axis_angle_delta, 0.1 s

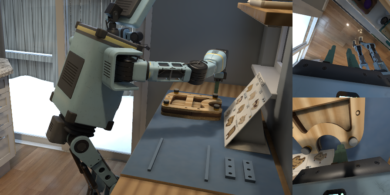R 643 -226 128, 1 0 -100, 63 77 1, 0. L 408 325 154, 0 1 -100, -37 -93 -1, 35. Base. Camera -552 -1438 638, 49 81 -33, 87 -50 5

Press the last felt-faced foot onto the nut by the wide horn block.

right position: -0.1 -0.1 0.1
left position: -0.1 -0.1 0.0
base: 2.3 2.2 -0.1
